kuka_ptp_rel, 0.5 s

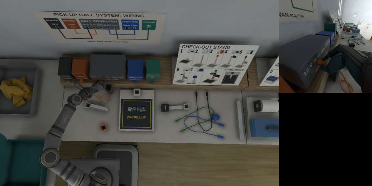R joints -63 70 -73 87 15 30 122, 646 27 138, 72 -4 -69, 1 -100 6, 7, tips 11 26 103, 13 53 106, 6 38 52. Torso joints 520. Base. Camera 310 -221 1314, 22 0 -98, 2 -100 0

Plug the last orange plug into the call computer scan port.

PTP_REL {A1 -12.30, A2 -8.03, A3 -6.78, A4 14.06, A5 -2.57, A6 -0.91, A7 -3.12}
GRIP(17.7)
SET_thumb({thumb_x 1.2, thumb_y -10.0, thumb_z 1.0})
SET_index({index_x 0.0, index_y 7.7, index_z -0.3})
SET_middle({middle_x 0.0, middle_y -0.7, middle_z 5.5})
